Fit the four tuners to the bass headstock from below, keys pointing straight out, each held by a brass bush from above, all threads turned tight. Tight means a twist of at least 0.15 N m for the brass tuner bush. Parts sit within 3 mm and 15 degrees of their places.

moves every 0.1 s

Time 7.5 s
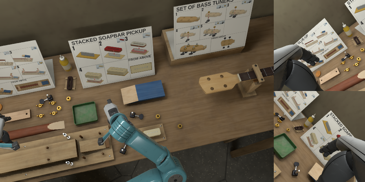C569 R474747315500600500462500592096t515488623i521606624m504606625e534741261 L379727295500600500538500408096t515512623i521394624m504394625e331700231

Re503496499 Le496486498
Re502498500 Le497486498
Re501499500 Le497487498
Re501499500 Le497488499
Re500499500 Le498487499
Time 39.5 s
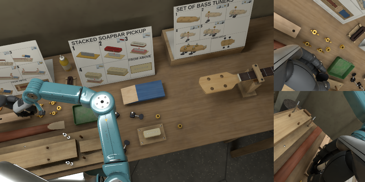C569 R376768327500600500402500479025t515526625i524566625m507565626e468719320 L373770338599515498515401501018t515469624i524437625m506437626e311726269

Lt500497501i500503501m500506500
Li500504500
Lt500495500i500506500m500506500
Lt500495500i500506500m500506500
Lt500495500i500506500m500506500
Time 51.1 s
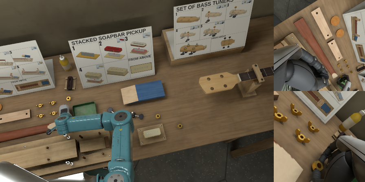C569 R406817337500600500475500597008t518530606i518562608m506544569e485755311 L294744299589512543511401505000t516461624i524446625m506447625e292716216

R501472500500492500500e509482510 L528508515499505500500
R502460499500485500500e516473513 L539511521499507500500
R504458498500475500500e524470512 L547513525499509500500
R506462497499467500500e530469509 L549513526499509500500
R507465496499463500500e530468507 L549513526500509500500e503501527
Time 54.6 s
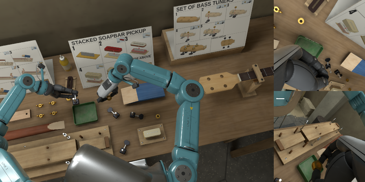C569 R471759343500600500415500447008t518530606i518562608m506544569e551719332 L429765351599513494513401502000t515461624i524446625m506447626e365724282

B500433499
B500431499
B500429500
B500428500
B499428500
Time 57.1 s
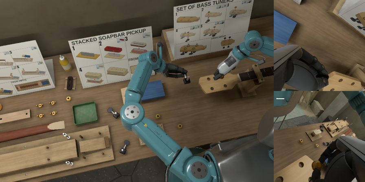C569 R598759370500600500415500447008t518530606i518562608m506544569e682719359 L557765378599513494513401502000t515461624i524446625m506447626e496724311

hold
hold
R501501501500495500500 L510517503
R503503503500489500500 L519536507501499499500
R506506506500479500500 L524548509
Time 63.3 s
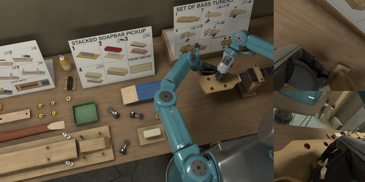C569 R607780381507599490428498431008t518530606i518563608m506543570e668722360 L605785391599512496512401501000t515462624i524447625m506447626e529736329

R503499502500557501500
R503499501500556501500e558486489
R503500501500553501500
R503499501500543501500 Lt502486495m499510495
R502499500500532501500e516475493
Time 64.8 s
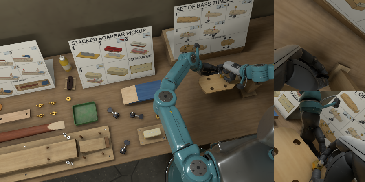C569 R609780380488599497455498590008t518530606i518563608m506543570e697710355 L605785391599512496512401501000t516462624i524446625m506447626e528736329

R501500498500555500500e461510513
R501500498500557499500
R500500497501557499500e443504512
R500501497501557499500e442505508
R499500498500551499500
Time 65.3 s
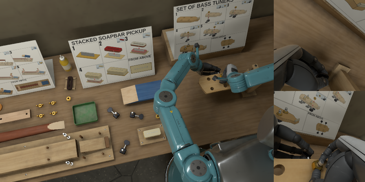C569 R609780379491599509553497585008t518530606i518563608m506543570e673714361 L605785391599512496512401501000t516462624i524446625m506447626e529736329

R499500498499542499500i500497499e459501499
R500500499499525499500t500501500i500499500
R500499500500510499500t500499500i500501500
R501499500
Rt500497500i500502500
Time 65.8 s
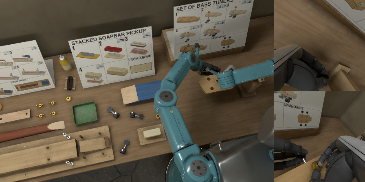C569 R609779379495599511576497564010t518529607i518563608m506544570e662715360 L605785391599512496512401501000t516462624i524447625m506447626e529736329

Ri500503500
Rt500497500i500503500
Rt500499500i500503500m500500502
Ri499502500m500500503
R500500500498493498500m500500503
R499499502493477494500m500500503e505487500
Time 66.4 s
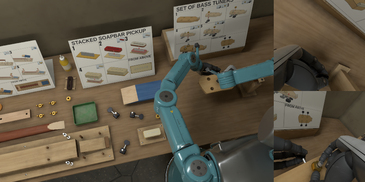C569 R609779379495599510574497567014t518526607i517568608m506543572e662714360 L605785391599512496512401500000t516462624i524447625m506447626e529736329

R498498503492462492500
R499498503496451495500
R500499502499446499500
R501500501500444500500e550488494
R500500500500443501500
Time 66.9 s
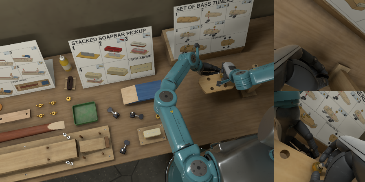C569 R609779380501600502496498600014t518526607i517568608m506543574e679707359 L605785391599512496512401500000t516462624i524447625m506447626e529736329

R499499500500443501500
R500500500500447501500e540493488
R500500501499455501500
R499500501499461501500e509482494 Le498500500
R499499501499465501500
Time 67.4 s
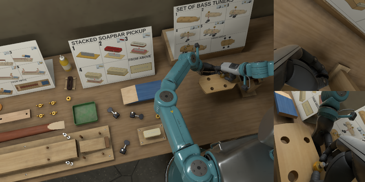C569 R609779380499600501419499559014t518526607i517568608m506543574e694702355 L605785391599512496512401500000t516462624i524447625m506447626e529736329

R500498502500470501500e498489498
R499499502501473501500e504509500
R499500501500474500500e507528503
R499500500500474500500
R500500500500469500500
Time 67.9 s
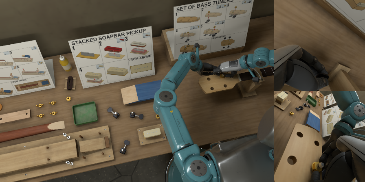C569 R608779381498600500401498512014t518527607i517568608m506543574e696707355 L605785391599512496512401501000t516462624i524447625m506447626e529736329

R500500499500463500500
R499500499500457501500
R498500499500451501500e464520511
R498501499500446500500
R498500499500443500500
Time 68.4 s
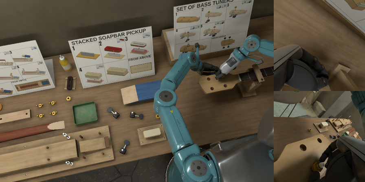C569 R608779380498600499423497436014t518527607i517568608m506543574e682720359 L605785391599512496512401500000t516462624i524447625m506447626e529736329

R499501499501442500500e436503505
R500501499501443499500
R500500499501445499500t500504500i501496500
R500502499501450499500t500505500i501495500
R501503499502460498500i501495500e463496493
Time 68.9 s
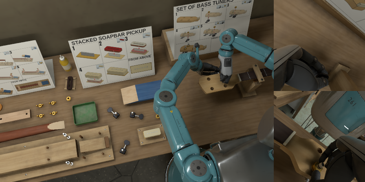C569 R607779379498600496512497401010t518529607i518565608m506543574e651722359 L605785391599512496512401500000t516462624i524447625m506447626e529736329

R501502500502479498500i501494500
R501500501502497499500t499497500i500495500
R501500501501513499500t500497499i500499499
R500500502501526499500t500504497i501494496m500500498
R500501502500541500500t501512495i502490493m500500497
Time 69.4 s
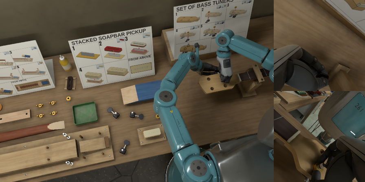C569 R608779379500600498512498401008t517529606i518561608m506543574e651721358 L605785391599512496512401500000t516462624i524447625m506447626e529736329

R500501502500553500500t502515494i503486492m500500497e554500507
R501501502500558500500t501513494m500500497
R501500502500558500500t501514494i502484492m500500497
R502500502500558500500t501514493m500500497e563493493
R502500502500557501500m500500497
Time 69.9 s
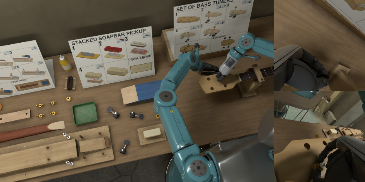C569 R608779380500600499422499437006t518531606i519561608m506543569e682720359 L605785391599512496512401500000t516462624i524447625m506447626e529736329

R502500502500552501500m500500497e544483489 L500499499500500500500
R501500502500546501500
R501501502500540501500t500514492m500500497e519472492
R501501501500533501500
R502500501501528500500e497464497
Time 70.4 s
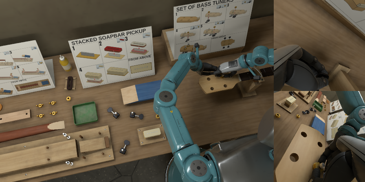C569 R608779380498600500401498511006t519531607i518561608m506544565e696708355 L605785391599512496512401500000t516462624i524447625m506447626e529736329

R502501500500526500500m500501498e496471497
R502501500500526500500e501492498 Le500500500
R502501499500530500500e508518500 Le500501500
R502501500500535500500e506529502 L501500500
R502501501500539500500
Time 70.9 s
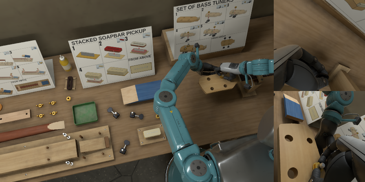C569 R608779380498600500420498560006t519531607i518561608m506545563e697707355 L605785391599512496512401500000t516462624i524447625m506447626e529736329

R502501500501545499500
R502501500501553499500e467509511
R502501500500557500500
R501501500500558500500e449508511
R501502499500558499500
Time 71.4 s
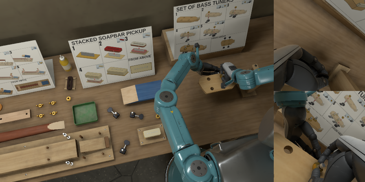C569 R609779380499600502502498600006t519531607i518561608m506545563e680713360 L605785391599512496512401500000t516462624i524447625m506447626e529736329

R501501499500558498500e445503504 Lt500486495i499505498m499511494
R501501498500552498500e451492500
R500501498500543499500t499512494i502487492e460491497
R500500499500527499500t500505497i501494497
Rt500499500i501500500
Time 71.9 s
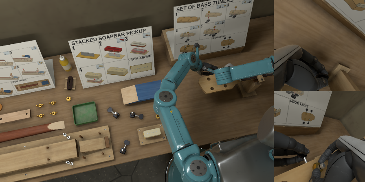C569 R609779379502600502575498566006t519531607i518561608m506545563e658712360 L605785391599512496512401500000t515462624i524447625m506447626e529736329

R501500500i500501500
Rt500498500i500502500
Rt500497500i500503500
Rt500495501i500505500m500500501
Rt498494501i499505499m500499505
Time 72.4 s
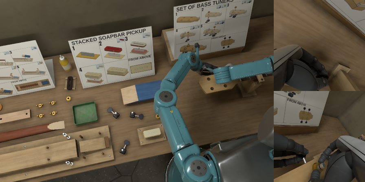C569 R609779379502600502576497565012t519528607i518564608m506545563e658713360 L605785391599512496512401500000t515462624i524447625m505447626e529736329

Rt498498500m500500506
R500500500500494500500m500500506
R500499500500480500500m500500506
R500498500500465501500t500501499m500499505
R501499500500454501500e537487501
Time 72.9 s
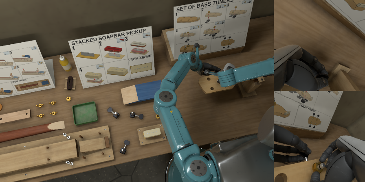C569 R609779380501600502555498583015t517526607i517568607m506544572e664711360 L605785391599512496512401500000t515462624i524447625m505447626e529736329

R501500501500448500500m500500502
R500500501500445500500e548488495
R500499501500445501500
R500499500499445501500
R500500501499447500500e541493488
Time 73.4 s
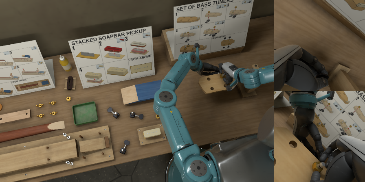C569 R609779380500600502461498592015t517526606i517568607m506544574e688706357 L605785391599512496512401500000t515462624i524447625m505447626e529736329

R499500501500452501500
R499499501500457501500e511481492 Lt502485495e500499500
R499500501499464501500
R499498503499471501500
R499499502500476501500e498498500
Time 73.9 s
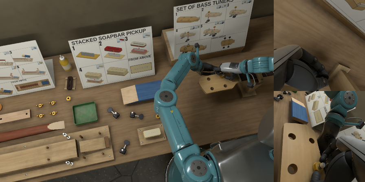C569 R609779380499600500409499542015t517526606i517568607m506544574e693697354 L605785391599512496512401500000t515462624i524447625m505447626e529736329

R499499502501477501500e507519502
R499500501500476500500e511535503
R499500500500470500500e509546503
R500500499500463500500e499551504
R500500499500458500500
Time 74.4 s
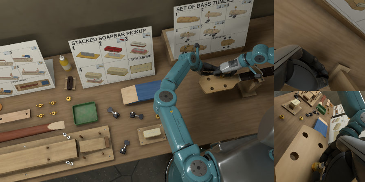C569 R608779380498600500400498492015t517526606i517568607m506544574e695715356 L605785391599512496512401500000t515462624i524447625m505447626e529736329

R499501500500452500500
R498501500500447501500
R498500499500445500500
R499500498501444500500
R499500498501444500500e436494503
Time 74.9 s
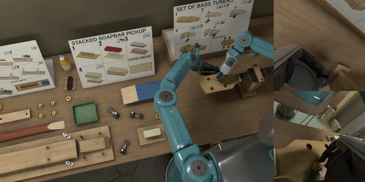C569 R608779380498600498448497414015t517526606i517568607m506544574e672724360 L605785391599512496512401500000t515462624i524447625m505447625e529736329

R499501499501446499500t500504500i500497500
R500501500502453499500t500505500i500495500
R501502500502464498500
R501501501502481498500i500495500
R500501501501498498500t500497500i501495500
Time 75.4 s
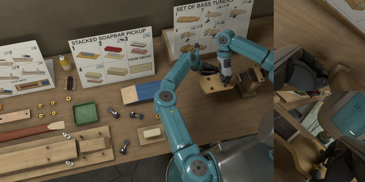C569 R608779379499600497517497402008t517530606i518563608m506544574e650723358 L605785391599512496512401500000t515462624i524447625m505447626e529736329

R500501501501514499500e511497503
R500501501501528499500t500501499i500497499
R501500502501542499500t501509497i501493496m500500497
R501500503501552500500t501515494i502488493e557501505
R501500502500556500500i503486492m500500497
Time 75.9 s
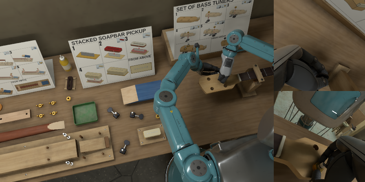C569 R608780380500600498462498408008t517530606i518562608m506544572e667723360 L605785391599512496512401500000t515461624i524446625m505447626e529736329

R501500502500557500500t502516492i503484491m500500497e562496495
R501500502500557500500m500500497 Li498506498
R502500502500555501500m500500497
R502501501500549501500i498485491m500500497e539479489
R501500501500544501500
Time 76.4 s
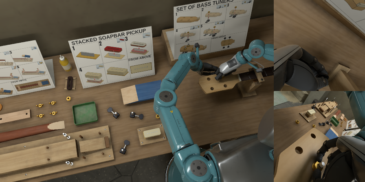C569 R608780380499600499402499480006t517531606i523561608m506544568e693718356 L605785391599512496512401500000t515461624i523446625m505447626e529736329

R501500501501539500500m500500497
R502501501501534500500
R502501500500531501500e502481497
R502501500500530501500i503485492m500501498
R502501500500532500500
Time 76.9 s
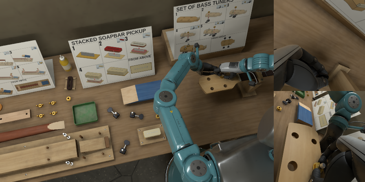C569 R608780380498600501409498541006t519531607i518561608m507544564e697706354 L605785391599512496512401500000t515461624i523446625m506447626e529736329

R502502500500536500500
R502501500501540500500
R502501500501546500500
R502501500500552500500
R502501499500556500500e456508512
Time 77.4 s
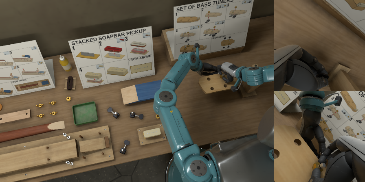C569 R609780380499600501463499593006t519531607i518561608m506545563e689712358 L605785391599512496512401500000t515461624i523446625m505447626e529736329

R501501499501557499500
R501501499501557498500e446511507
R501502499500556499500e448503503
R501502498500550499500e454495500
R501501498501542499500t500513494i502487493
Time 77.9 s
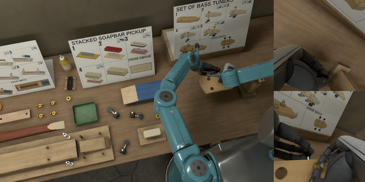C569 R609780380500600501558499581006t519532607i518561608m506545563e664714360 L605785391599512496512401500000t515461624i523446625m505447626e529736329

R501501499501527499500t500505498i501494498
R501500499500512499500t500499500i501500500
Ri500501500
Rt500498500i500502500
Rt499497501i499503500
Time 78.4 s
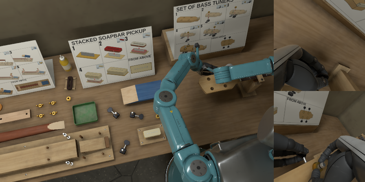C569 R609779379502600501576498565008t519530607i518562608m506545563e659715360 L605785391599512496512401500000t515461624i523446625m505447626e529736329

Rt499495501i499505500m500500501
Rt499494501i499505500m500499505
Rt499497499m500498507
R500499500500491500500t499500499m500499507e504492500
R500499500500476500500m500500506
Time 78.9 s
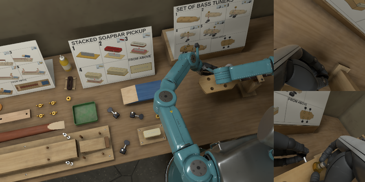C569 R609780379502600501573498568015t518525607i517568608m506543570e659714360 L605785391599512496512401500000t515461624i523446625m505447626e529736329

R501498501500462500500
R501499501500452501500m500500503
R501500501500447501500e547488498
R500500501500445501500
R499499501500445501500e550492491
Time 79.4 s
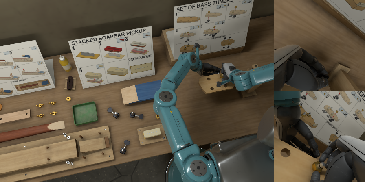C569 R609779380500600502496498600015t517526606i517568608m506543574e679709360 L605785391599512496512401500000t515461624i523446625m505447626e528736329

R500499501500445501500
R500500501500447501500e536492488
R500500501500453501500
R499499501499458501500e509480493 Le500499500
R499499501499464501500
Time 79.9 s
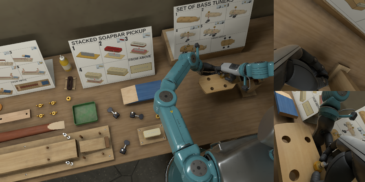C569 R609780379499600501419499558015t517526606i517568608m506543574e695703355 L605785391599512496512401500000t515461624i523446625m505447626e529736329

R499498503500471501500
R499499502501475501500e501507501
R499500501501475500500e509528502
R500501500500472500500e508540503
R499500500500466500500e500547504
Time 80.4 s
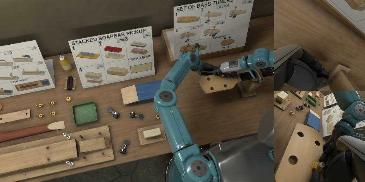C569 R608779380498600501401498512015t517526606i517568608m506543574e696709355 L605785391599512496512401500000t515461624i523446625m505447626e529735329

R499500500500460500500e490546505
R500500500500454500500
R499500499500449500500
R498500499500446500500
R498501499500444500500e439502509
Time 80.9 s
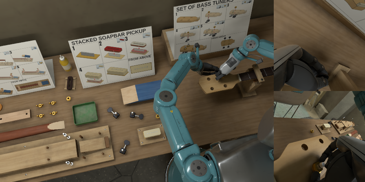C569 R608779380498600498426498433015t517526606i517568608m506543574e681725359 L605785391599512496512401500000t515461624i523446625m505447626e529736329

R499501499501444500500
R499500499501444499500t500501500i500498500e435492499
R499501499501449499500t500505500i500494500
R500501500502456499500i501494500 Lt501485495m500510495
R501502500502472498500i501494500
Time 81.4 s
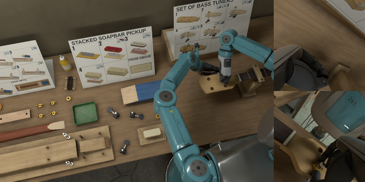C569 R608780379498600497510497401010t517528607i518564608m507543574e652723358 L605785391599512496512401500000t515462624i523447625m506447626e529736329

R501500501502490498500t500498500i501494500
R500500501501508499500t500500499i500498499
R500501502501521499500t500506497i501493496m500500498
R501501502501535499500t501513494i502489492m500500497e533499507
R501500502501547499500t502516493i503486491m500500497
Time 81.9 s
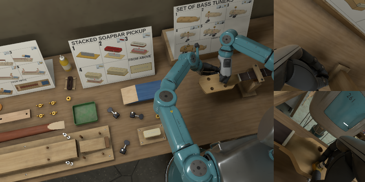C569 R607780379500600498491498400008t516529607i518562608m507543573e657723359 L605785391599512496512401500000t515461624i523446625m506447626e529736329

R501500502500554500500m500500497
R502500502500557500500t503516492i503484491m500500497e564499498
R502500501500557500500m500500497
R502500501500557500500i502483491m500500497
R503501500500552500500e545485489
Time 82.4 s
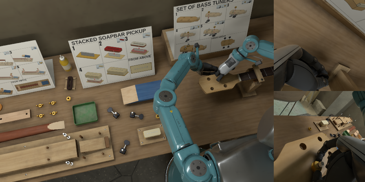C569 R607780380499600500411499455007t515530607i523561608m507543568e687722358 L605785391599512496512401500000t515462624i523447625m506447626e529736329

R503501499500546501500t505515492m500500497e533475490
R502501500500541501500
R502501500500537501500m500500497
R502501499500533500500
R501501498500530500500e502488498
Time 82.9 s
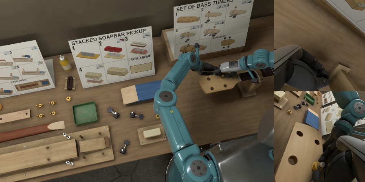C569 R608780380499600501403498526008t517530607i518562609m507543564e697709355 L605785391599512496512401500000t515461624i523447625m506447626e529736329

R501502498500531500500m500501499
R501502498500535500500
R501502498500539500500
R501501498500543500500
R501501498501549500500e470510511
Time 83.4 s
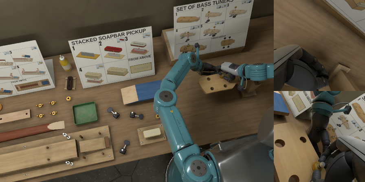C569 R609780380499600501440499580008t517530607i518562609m507544563e695712356 L605785391599512496512401500000t515462624i523447625m506447626e529736329

R500501498501554499500
R500501498501556499500
R500502499500557499500e446510508
R500502499500557499500e447507505
R500502498501553499500e448497501
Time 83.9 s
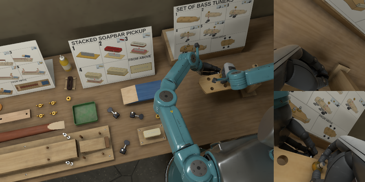C569 R609780380500600501536499593008t517530607i518562609m507544563e671717361 L605785391599512496512401500000t515461624i523446625m506447626e529735329

R500502499501546498500e458492499
R500501499500534498500t502509495i502490495e468491497
R500500500500518499500t500501500i500499500
Rt500499500i500501500
Rt500498500i500502500
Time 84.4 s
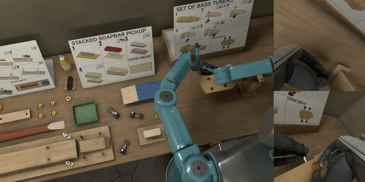C569 R609780379501600501576498565009t517529608i518562609m507544563e658714360 L605785391599512496512401500000t515461624i523446625m506447626e529735329

Rt500497500i499503500
Rt500496500i499503500
Rt500495501i499506500m500499504
Rt500496500i499506499m500500506
R500499500500492500500t500498499m500500506
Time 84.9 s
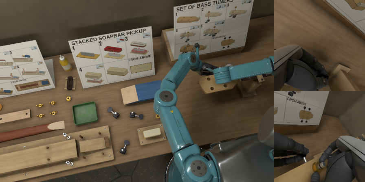C569 R609780379502600501576498565016t517524608i517568608m507543566e658714360 L605785391599512496512401500000t515461624i523446625m506447626e529735329

R500499500500477500500i500500499m500500506
R501499501500462500500t500501499m500500505e528487502
R501500501500451500500t500503500
R501500501500445501500i500499500m500500502e545484497
R500499501500444501500
